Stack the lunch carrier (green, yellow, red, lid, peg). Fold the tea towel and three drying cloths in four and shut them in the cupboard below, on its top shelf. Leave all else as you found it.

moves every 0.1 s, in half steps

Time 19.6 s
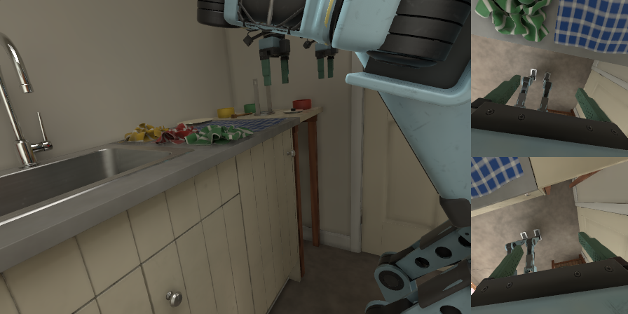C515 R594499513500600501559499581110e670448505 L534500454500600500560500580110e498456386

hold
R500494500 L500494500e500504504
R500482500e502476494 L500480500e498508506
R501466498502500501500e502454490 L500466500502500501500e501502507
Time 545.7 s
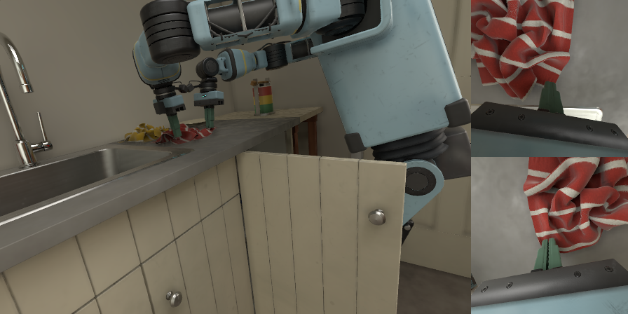C515 R471530485491599486417500555001e545472527 L448532455508599509572500430000e472470378

R512476503501510498500 L509472495498482499500
R514472502501508498500 L511470494498484499500
R519468506501506498500 L512468497500490500500
R523464508 L516464498500494500500
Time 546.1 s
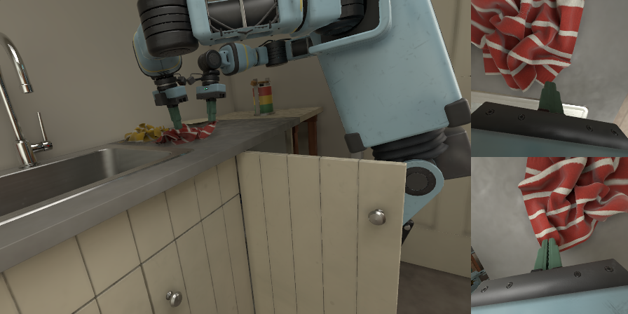C515 R474524486491599488420500560001e547468531 L450525453507599510579500439000e472467375

R527460509501500498500 L520460498
R530458511502500496500 L522458499
R530458511e512470527 L522458500497500501500
R528460510501500498500 L522460500e500476500
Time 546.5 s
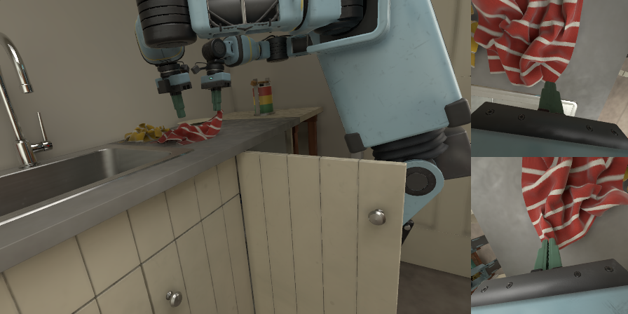C515 R481515488492599488420501561001e550463537 L454516453507599509580500440000e472464374

R528464512 L520464500
R524464510501500498500 L515464500
R517480505 L512480498
R507488503501500498500 L506488501
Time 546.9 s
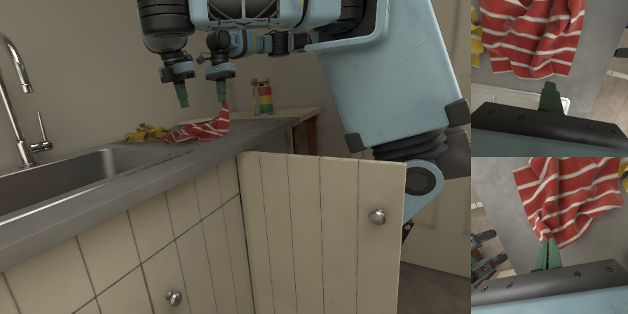C515 R486508490493599489420501561001e552458541 L458509453506599508580500440000e473460374

R502496501
hold
L500500500
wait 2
L503504499
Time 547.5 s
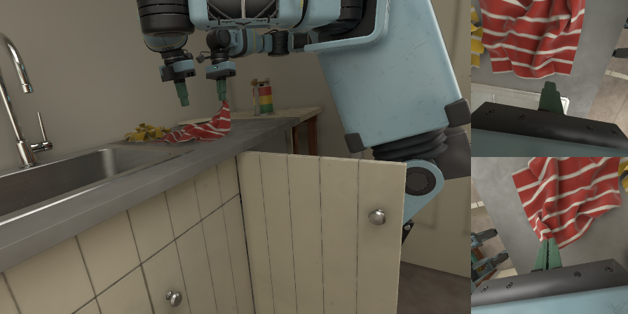C515 R486507490493599489420501561001e552458541 L458508453507599508580500440000e473460374

L504508500500500500510
L510516498500500500509
L513522495500500500515
L518528493
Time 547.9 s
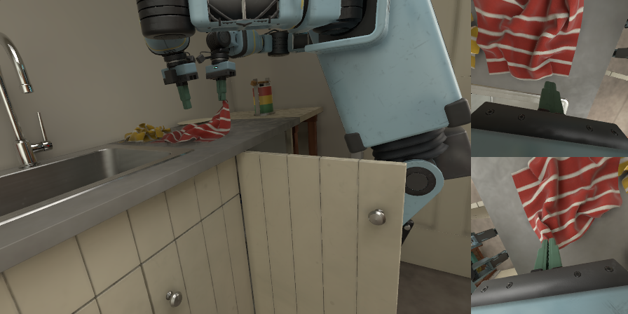C515 R486507490493599489420501561001e552458541 L460511453506599508580500440000e473461373

L521532492500500500522
L523534492
L522534494500498500508
L523534492
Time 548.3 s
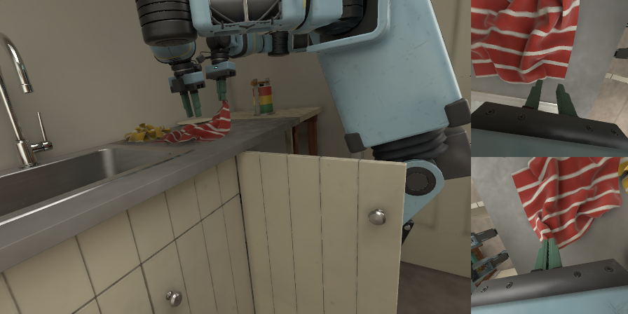C515 R486507490493599489420501561001e552458541 L465518451506599508580500440028e473465370

L520532493500498500507
L520530493
L518526494e501504494
L512518497
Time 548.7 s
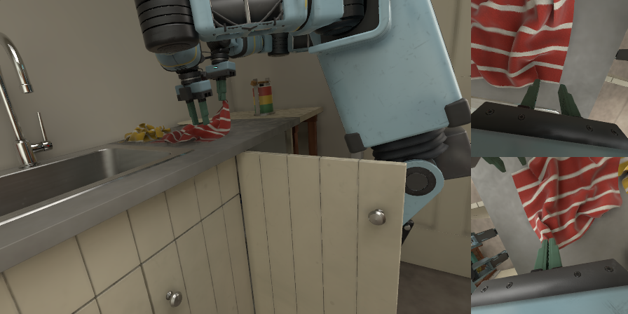C515 R486507490493599489420501561001e552458541 L470525450506599508581500441037e474467368

L505510498
hold
hold
hold
hold
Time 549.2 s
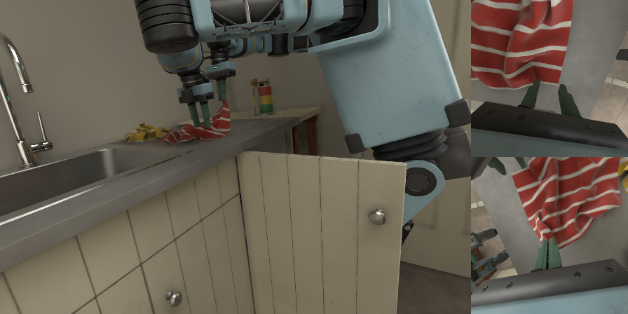C515 R486507490493599489420501561001e552458541 L470526449506599508581500441037e474467368

L500502500
L500506500
L502516501
L502524501
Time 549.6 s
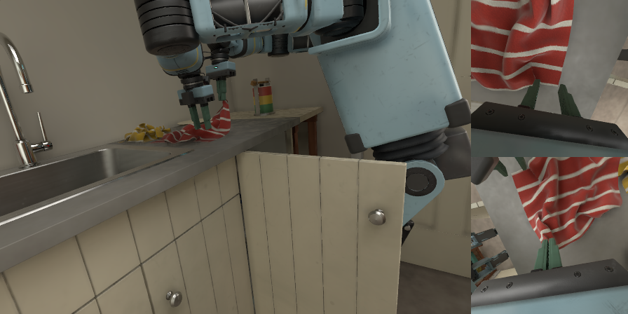C515 R486507490493599489420501561001e552458541 L471529450506599508581500441037e474468368

L499528502
L499526502
L499524502
L497522501
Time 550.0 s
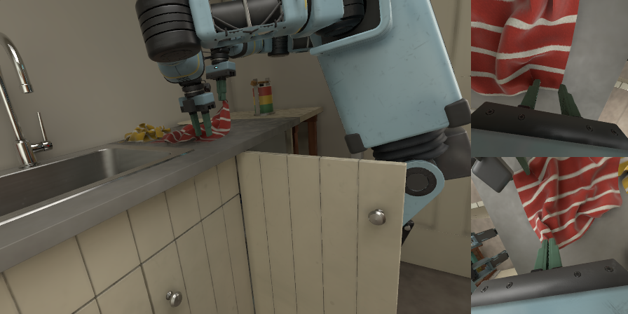C515 R486507490493599489420501561001e552458541 L470534450506599508581500441037e474470369

L497520503
L497514503
L499510502
hold
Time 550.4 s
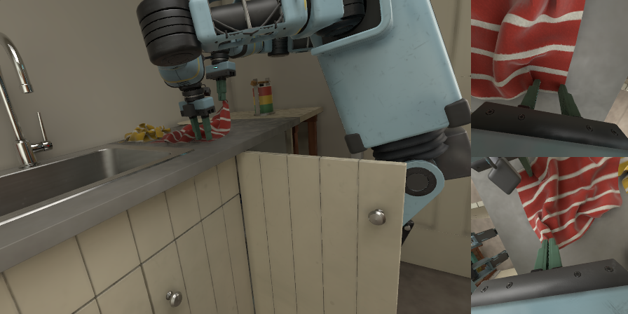C515 R486507490493599489420501561001e552458541 L470537450506599508581500441037e474472369

L500502500
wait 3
L500502500
L500504500
L500508500
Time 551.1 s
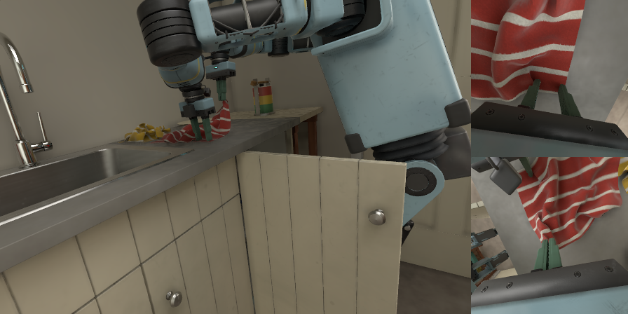C515 R486507490493599489420501561001e552458541 L470537450506599508581500441037e474472369

L502508501
L502510501
hold
L501508498
hold
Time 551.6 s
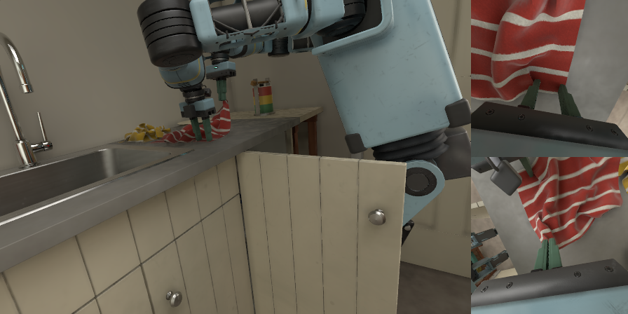C515 R486507490493599489420501561001e552459541 L470538450506599509581501441037e474472369

hold
L501506498
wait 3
L500508500500500500500
hold
hold
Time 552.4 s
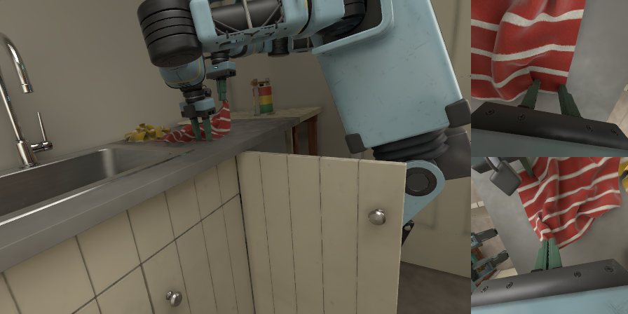C515 R486507490493599489420501561001e552458541 L470538450505599509581501441037e474472369

L501506498500500500490
L501508498500500500490
hold
L500508500499500497504
